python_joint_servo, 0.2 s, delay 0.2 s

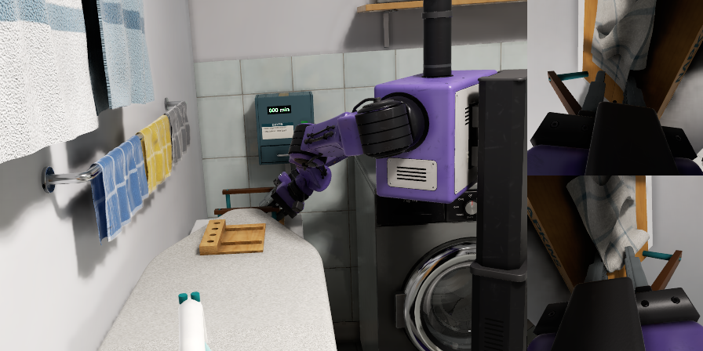R joints 71 44 81 74 -70 -18 -108, 678 -187 56, 59 50 -63, 54 34 77, 29. L joints 78 -22 56 44 -105 -87 53, 612 -81 56, 70 32 -63, -54 -34 -77, 30. Torso joints 735. Base. Camera -427 1341 612, 57 -79 -23, -82 -57 -7
right.servo_j([1.245, 0.772, 1.407, 1.288, -1.221, -0.312, -1.880])
right.gripper.move(0.029)
left.servo_j([1.359, -0.390, 0.980, 0.766, -1.829, -1.517, 0.926])
left.gripper.move(0.030)
torso.move(0.735)
base.move(0.000, 0.000, 0.000)

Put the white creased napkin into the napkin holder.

right.servo_j([1.265, 0.793, 1.383, 1.319, -1.236, -0.311, -1.850])
right.gripper.move(0.030)
left.servo_j([1.373, -0.387, 0.986, 0.792, -1.815, -1.537, 0.942])
